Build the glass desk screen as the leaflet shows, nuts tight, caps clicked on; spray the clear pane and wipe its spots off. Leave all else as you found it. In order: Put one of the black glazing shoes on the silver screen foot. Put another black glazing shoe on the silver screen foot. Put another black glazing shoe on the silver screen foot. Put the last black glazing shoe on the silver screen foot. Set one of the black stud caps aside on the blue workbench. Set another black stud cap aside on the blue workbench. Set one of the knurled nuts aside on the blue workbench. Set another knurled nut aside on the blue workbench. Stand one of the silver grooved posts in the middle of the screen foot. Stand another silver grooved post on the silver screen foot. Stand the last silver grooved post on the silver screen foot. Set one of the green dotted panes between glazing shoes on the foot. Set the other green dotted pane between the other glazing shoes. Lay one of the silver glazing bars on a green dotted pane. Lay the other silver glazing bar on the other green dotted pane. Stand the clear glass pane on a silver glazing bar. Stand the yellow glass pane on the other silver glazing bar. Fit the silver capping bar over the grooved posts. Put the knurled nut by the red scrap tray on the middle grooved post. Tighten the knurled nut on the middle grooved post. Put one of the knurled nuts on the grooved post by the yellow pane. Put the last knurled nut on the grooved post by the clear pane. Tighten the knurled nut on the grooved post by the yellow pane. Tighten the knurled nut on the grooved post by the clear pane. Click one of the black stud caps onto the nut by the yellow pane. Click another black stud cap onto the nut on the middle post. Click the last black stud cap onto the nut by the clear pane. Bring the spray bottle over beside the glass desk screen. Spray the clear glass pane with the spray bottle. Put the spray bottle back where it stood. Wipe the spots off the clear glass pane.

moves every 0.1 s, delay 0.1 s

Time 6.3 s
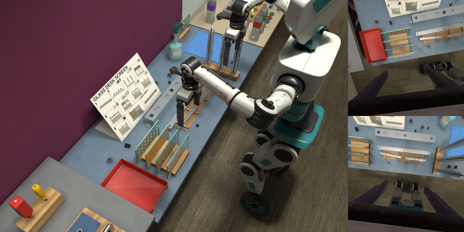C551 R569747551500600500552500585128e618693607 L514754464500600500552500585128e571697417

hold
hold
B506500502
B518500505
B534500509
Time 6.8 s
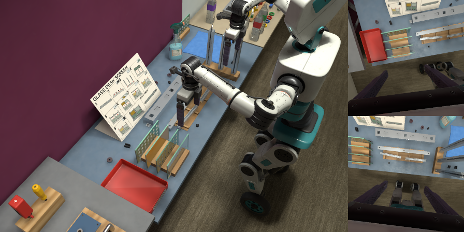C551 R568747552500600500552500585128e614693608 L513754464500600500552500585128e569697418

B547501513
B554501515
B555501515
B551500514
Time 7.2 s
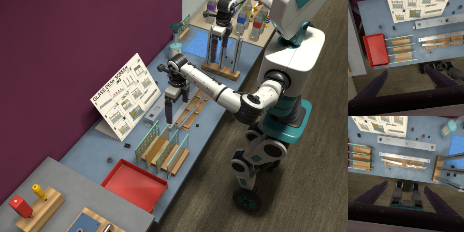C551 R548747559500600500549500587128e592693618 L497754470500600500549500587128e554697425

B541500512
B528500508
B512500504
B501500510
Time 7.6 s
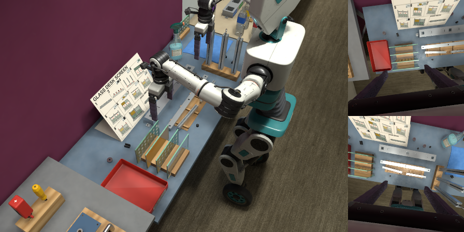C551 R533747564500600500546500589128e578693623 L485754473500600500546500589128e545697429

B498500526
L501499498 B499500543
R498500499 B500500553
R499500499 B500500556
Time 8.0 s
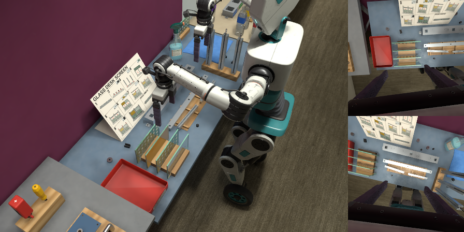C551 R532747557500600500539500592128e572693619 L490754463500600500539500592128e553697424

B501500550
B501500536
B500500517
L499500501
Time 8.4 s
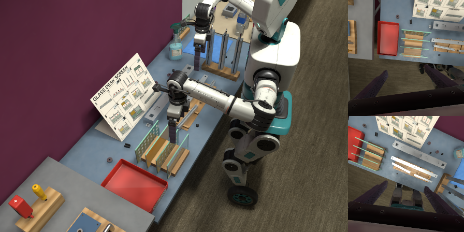C551 R529747543500600500525500597128e559693610 L503754443500600500525500597128e572698415

R501500502
R500500501 L499500501
hold
L500500500
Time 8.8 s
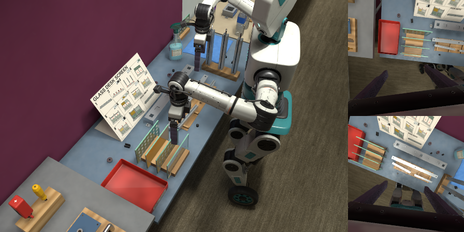C551 R529747543500600500525500597128e560693611 L502754444500600500525500597128e571697415

hold
hold
hold
R503500505500502500460
R508501512499505500460
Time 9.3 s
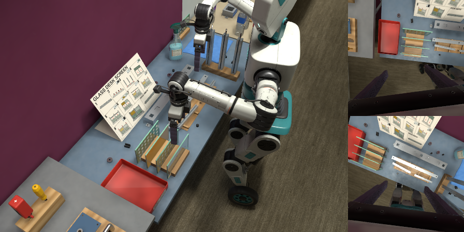C551 R529747543500600500525500597128e560693611 L502754444500600500525500597128e571697415

R515501524498509499460
R521502534497512498500
R526502541497514498460
R528502544497516498460e526502550
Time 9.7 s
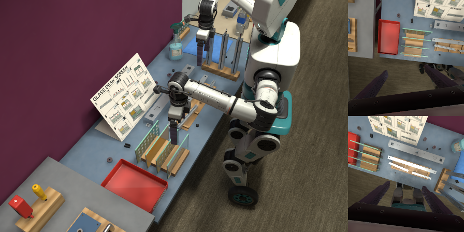C551 R537748555501600496539503592090e566694629 L502754444500600500525500597128e571697415

R529502545497517497466e532504550
R529503545497517497500e535508548
R529503545497517497500e538511546
R529502546497516497500e542514543
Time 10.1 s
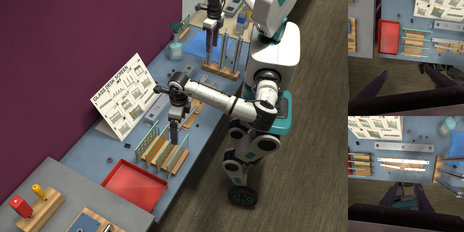C551 R549749574501600491561507579054e581697650 L502754444500600500525500597128e571697415

R529502546497516497500e546517540
R528502545497517497500e549520536
R528502546497517498500e552523531
R528502546497517498500e554527526
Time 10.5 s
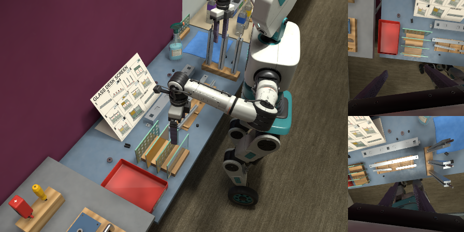C551 R561750594501599484579509560054e603706666 L502754444500600500525500597128e571697415

R529502546497517497500e554529520
R528502546497516497500e554530514
R528502546498516497500
R527503544498516497500
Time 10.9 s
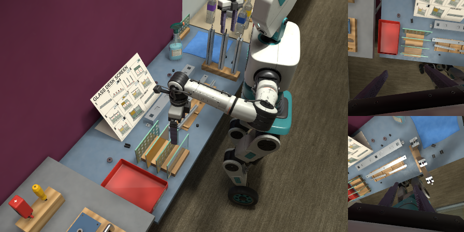C551 R572751611499598479591509541054e622716673 L502754444500600500525500597128e571697415

R519502530499511498500
R510501516500505499500
R504500509500503499500
R504500509500503499500
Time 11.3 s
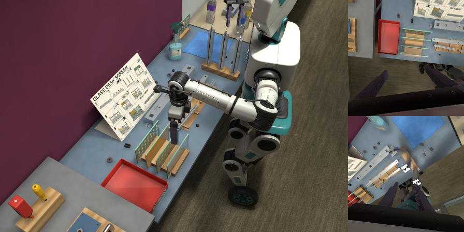C551 R581752624497597477596508525054e637726673 L502754444500600500525500597128e571697415

R505500509500503499500
R505501508500503500500
R505501508500503500500
R505501508499503499500
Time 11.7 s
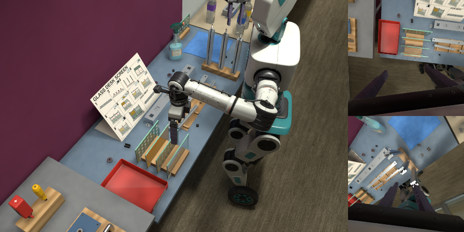C551 R583752628497597476598508520054e641729673 L502754444500600500525500597128e571697415

R504501508499503499500
R504501508499503500500
R505500509500503500500e512501497 Le501500500
R512504519499507499500e526502492
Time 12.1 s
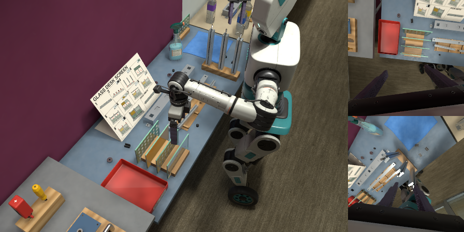C551 R585752632496597475599508515054e644731672 L502754444500600500525500597128e571697415

R521512534498513498500e546503484 Le501499500
R525520540497517498500e556499476 Le501500500
R523528537497517498500e555491471
R517537530498515498500e547482470
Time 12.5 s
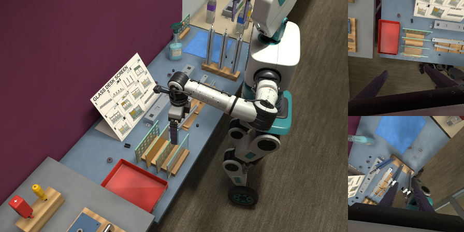C551 R593759646493596472600506495054e666730662 L502754444500600500525500597128e571697415

R513545524498513499500e536485473
R509549516499511499500
R505552509499509499500
R502554504499507499500
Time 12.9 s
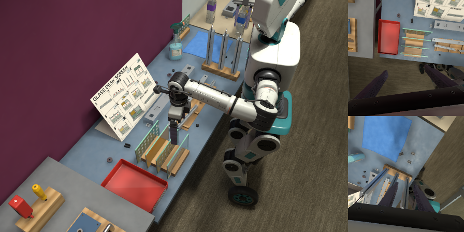C551 R599779655490595470597503477054e677726654 L502754444500600500525500597128e571697415

R500554501499507500500
R500553500500506500500e502502499
R500553500500506500500e497504503
R499553500499506500500e492503507
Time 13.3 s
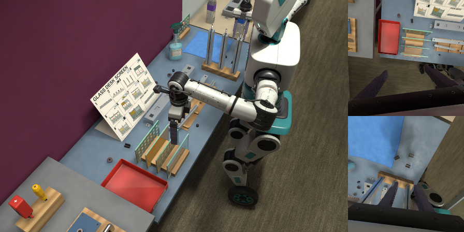C551 R599803655488594469594501467054e677726654 L502754444500600500525500597128e571697415

R499553500499506499500e489504510
R500550500500505499500
R500546500500504500500
R500535501
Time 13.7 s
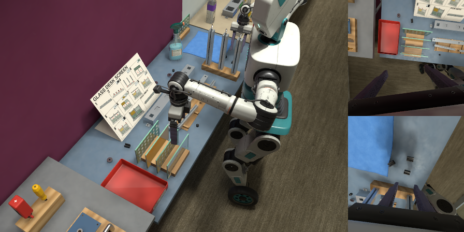C551 R599826655487594468592499460054e671728659 L502754444500600500525500597128e571697415

R500522501
R500511500
hold
hold
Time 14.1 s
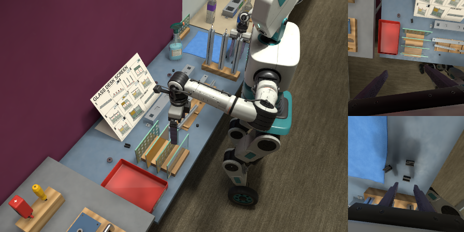C551 R599834655486594468591500459054e668728661 L502754444500600500525500597128e571697415

R500503501501502500500
R500508501501505500500
R501515501500507500500
R501520502500509500500
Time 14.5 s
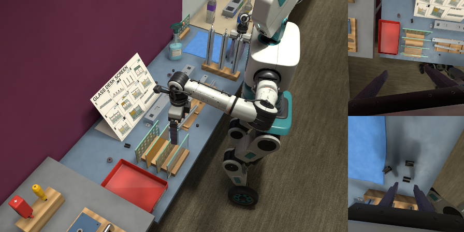C551 R599836656485594470590500456054e668728661 L502754444500600500525500597128e571697415

R501519502
R500515501
R500508500
hold
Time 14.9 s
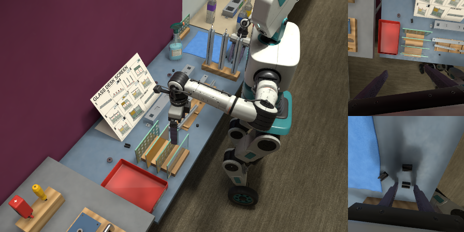C551 R599844656482594471586500449054e664729664 L502754444500600500525500597128e571697415

R501500500
R500500500500501500460
R500500500500501500460
R500500500500500500460
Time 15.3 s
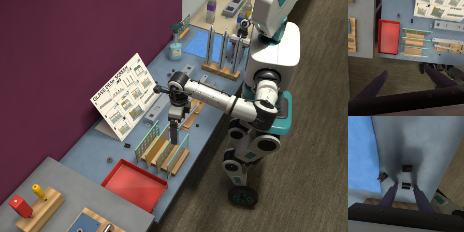C551 R599845656482594471585500448053e664729664 L502754444500600500525500597128e571697415

R500500500500499500460
R500500500500500500490
R500500500500500500490
R500500500500500500490e503502499
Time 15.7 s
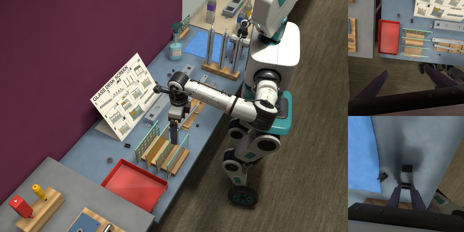C551 R599845656482594471585500448029e664729664 L502754444500600500525500597128e571697415

hold
hold
hold
hold
hold
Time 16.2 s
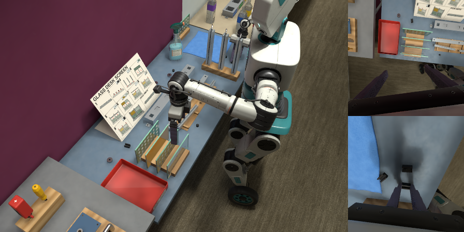C551 R599845656482594471586500448029e665730663 L502754444500600500525500597128e571697415

hold
R500493500
R500484500
R500471500
R500459500
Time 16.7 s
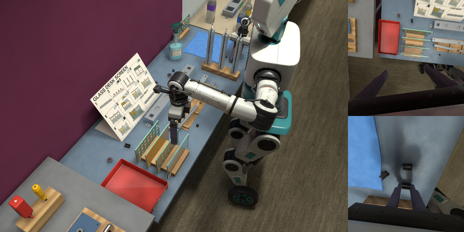C551 R599838656482594471586500448029e669728661 L502754444500600500525500597128e571697415

R500451500e524492482
R500446499e521496482
R500444499e517495484
R500445499e513496487
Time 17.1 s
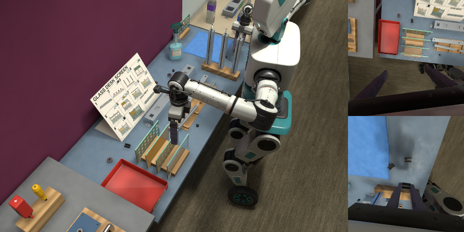C551 R599818656482594472586501448029e676726655 L502754444500600500525500597128e571697415

R499445499e510497490
R499444500e507498493
R500444500e504499496
R500445499
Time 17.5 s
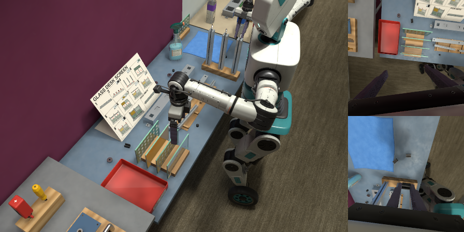C551 R599793656482594472585501448029e681724649 L502754444500600500525500597128e571697415

R498445499
R496444498499498500500
R491446494499496500500
R485449489499493500500
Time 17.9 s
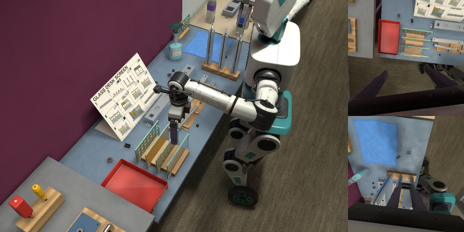C551 R598766655483594471587501450029e678722652 L502754444500600500525500597128e571697415

R474459483499488500500e463491528
R465470477499484500500e453490531
R460484473499482500500e442504534
R458496473499481500500
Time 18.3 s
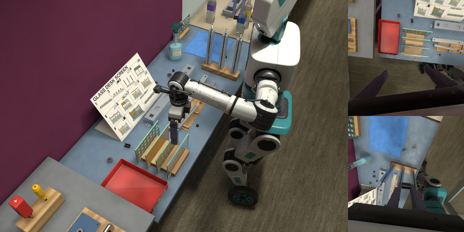C551 R584753646490595469595500470029e659721666 L502754444500600500525500597128e571697415

R457506473499480501500
R457511473499480501500e422538519
R459512473499481500500e427527508
R459513473500481500500e436513500
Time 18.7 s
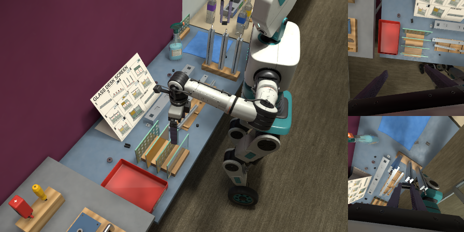C551 R566756635501594466600499500029e626735674 L502754444500600500525500597128e571697415

R459513473500481501500e444505495
R459514474500481501500e448503491
R459514474500481501500e449501487
R459514474500481501500e452496484
